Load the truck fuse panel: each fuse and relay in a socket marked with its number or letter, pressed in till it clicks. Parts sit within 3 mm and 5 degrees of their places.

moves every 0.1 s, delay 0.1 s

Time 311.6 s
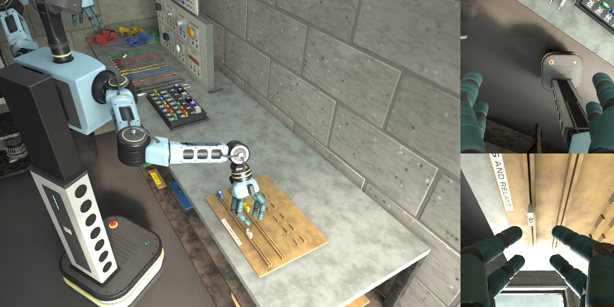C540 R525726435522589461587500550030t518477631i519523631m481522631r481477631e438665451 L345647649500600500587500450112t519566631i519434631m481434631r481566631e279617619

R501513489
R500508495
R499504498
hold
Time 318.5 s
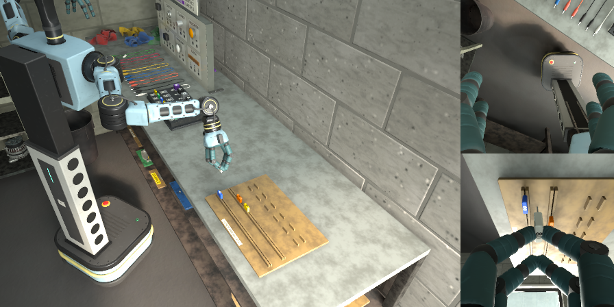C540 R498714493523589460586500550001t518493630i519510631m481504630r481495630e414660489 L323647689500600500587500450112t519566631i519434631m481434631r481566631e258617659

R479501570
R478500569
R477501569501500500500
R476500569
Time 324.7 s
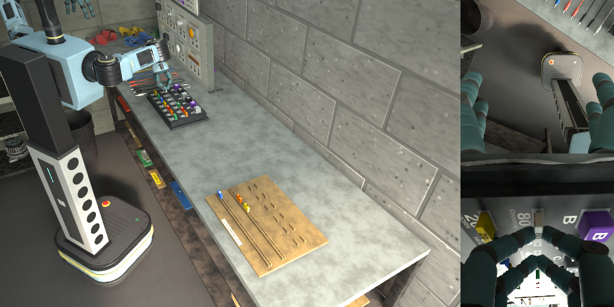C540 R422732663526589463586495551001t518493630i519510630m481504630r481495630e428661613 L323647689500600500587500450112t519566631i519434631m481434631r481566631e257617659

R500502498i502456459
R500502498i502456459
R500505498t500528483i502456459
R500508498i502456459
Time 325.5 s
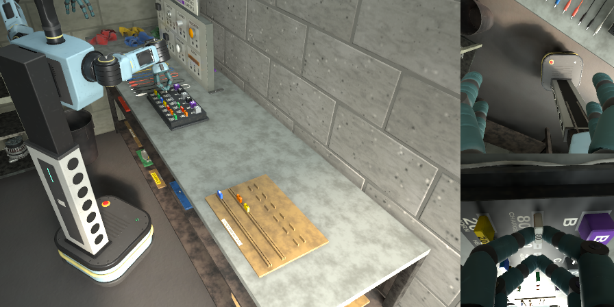C540 R422733663527589464586495550001t518493630i519510630m481504630r481495630e428662613 L322647689500600500587500450112t519566631i519434631m481434631r481566631e258617659

R501508498
R501503498
R501500499
R501498499
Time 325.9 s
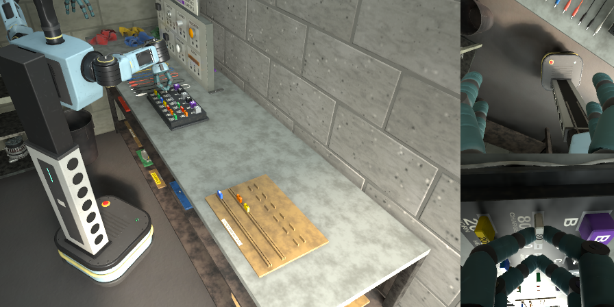C540 R421733663527589464586495550001t518493629i519511630m481504630r481495630e428662613 L323647689500600500587500450112t519566631i519434631m481434631r481566631e258617659

hold
hold
hold
Rt500516491i500474485m500477485r500523485
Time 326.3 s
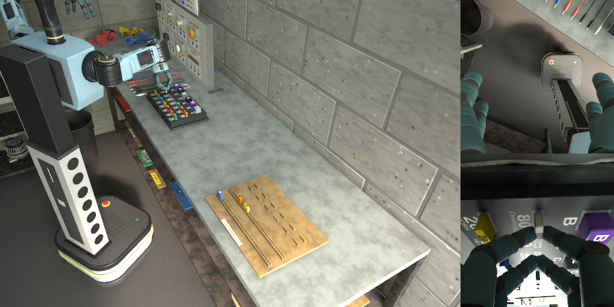C540 R422733663527589463586495551001t518493629i519511631m481504630r481495630e428662613 L323647689500600500587500450112t519566631i519434631m481434631r481566631e257617659

R500500499t499500500i500499500m500501500r500501500
Rt500498500i500502500m500502500r500498500
R500498499t500496500i500504500m500504500r500496500
R500493498t501490500i500510500m500512500r500488500
R501486497t501485500i500514499m500514500r500486500
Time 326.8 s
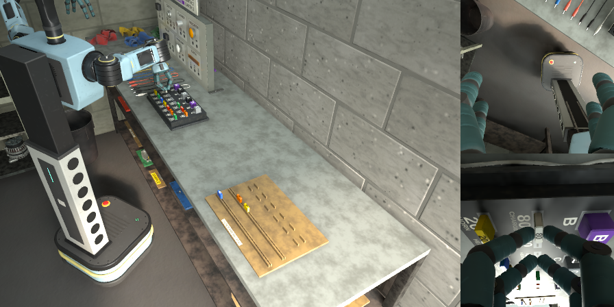C540 R421732663527589463586495550009t518489630i519514631m481508630r481492630e428662613 L323647689500600500587500450112t519566631i519434631m481434631r481566631e257617659

R504478491t500490501i500508500r500488501
R509474481i500503500m500507500
R517476467r500496500e532481475
R524483453e540483465
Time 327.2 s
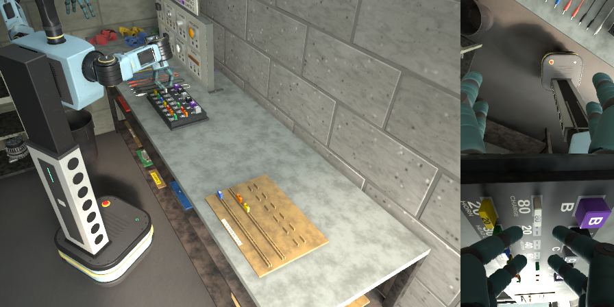C540 R423726660527589463586495551030t518477631i519524631m481521631r481479631e435657608 L323647689500600500587500450112t519566631i519434631m481434631r481566631e257617659

R529490443e544485454
R531495438e542489449
R532498436499500501500
R532499436
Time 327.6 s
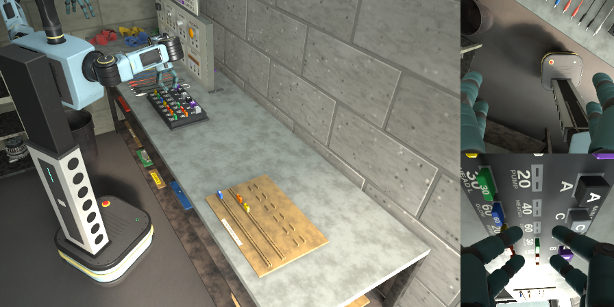C540 R433722642527589464586494551030t518477631i519523631m481522631r481477631e449652592 L323647689500600500587500450112t519566631i519434631m481434631r481566631e257617659

R532500436
R531500436
R531500435498501501500
R531500435
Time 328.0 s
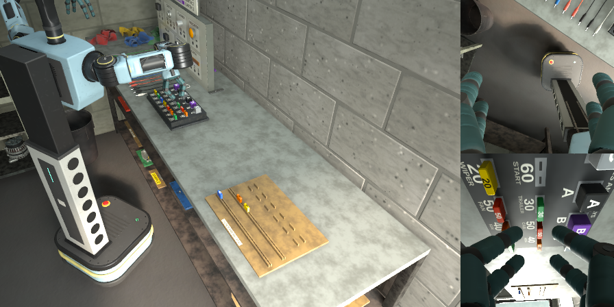C540 R444722621526589464586495551030t518477631i519523631m481522631r481477631e459652570 L323647689500600500587500450112t519566631i519434631m481434631r481566631e257617659

R531501435
R531501436
R531500436
R531500436
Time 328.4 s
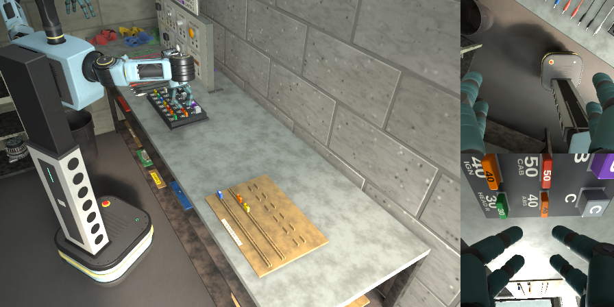C540 R455722600525589463586497550030t518477631i519523631m481522631r481477631e460655546 L323647689500600500587500450112t519566631i519434631m481434631r481566631e257617659

R531500436499500500500
R531500436
R531500435e467518435
R530500435e463518441
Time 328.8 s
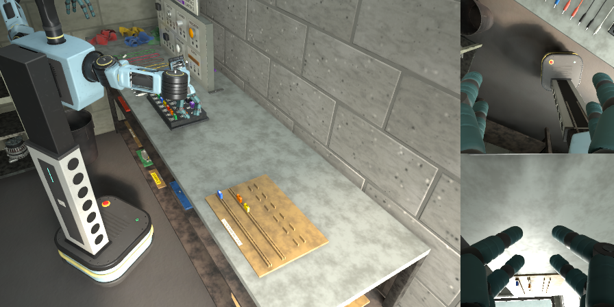C540 R465722580525590463586497550030t518477631i519523631m481522631r481477631e453660522 L323647689500600500587500450112t519566631i519434631m481434631r481566631e258617659

R530500435499500500500e459519446
R530501435
R530501435
R530500435
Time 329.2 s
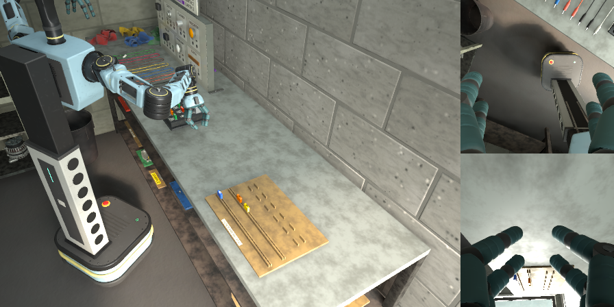C540 R476723559524590463586497550030t518477631i519523631m481522631r481477631e439665505 L323647689500600500587500450112t519566631i519434631m481434631r481566631e258617659

R530500435e464506474
R531499435498500500500
R530500434
R530500434
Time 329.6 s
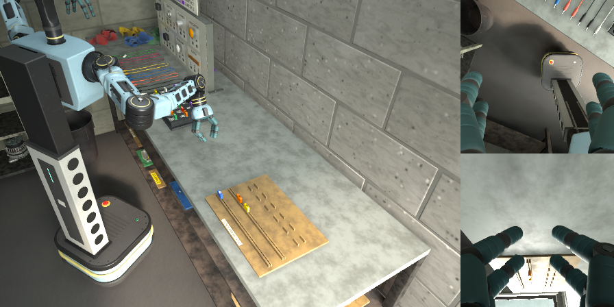C540 R487723538524590463586498550030t518477631i519523631m481522631r481477631e428666496 L323647689500600500587500450112t519566631i519434631m481434631r481566631e258617659

R530500434e479501489
R530499434
R530499435
R529499434
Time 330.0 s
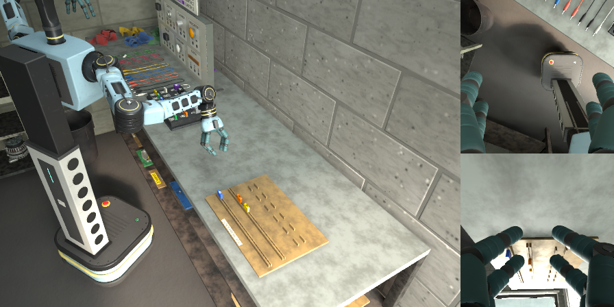C540 R497723517523590462586499550030t518477631i519523631m481522631r481477631e422666493 L323647689500600500587500450112t519566631i519434631m481434631r481566631e258617659

R529499434e498499499
R529499435e505500502
R529499435499500500500e510502505
R529499435
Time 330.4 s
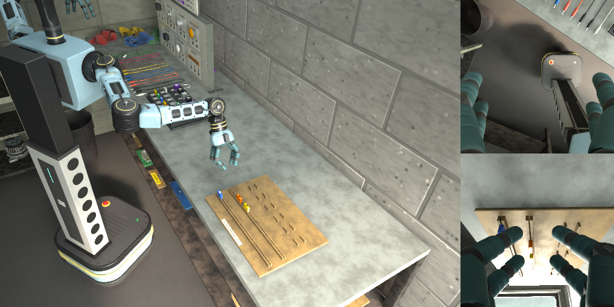C540 R507723495523590462586499550030t518477631i519523631m481522631r481477631e423666493 L323647689500600500587500450112t519566631i519434631m481434631r481566631e258617659

R529500435
R528501437
R526504443
R522508449
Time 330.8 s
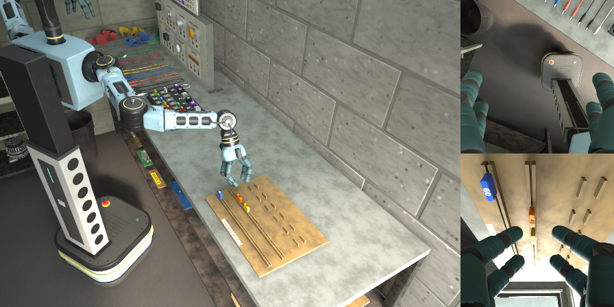C540 R518724474522590462587500550030t518477631i519523631m481522631r481477631e430666498 L323647689500600500587500450112t519566631i519434631m481434631r481566631e258617659

R517513460
R512515470498500499500
R507515481
R503512489
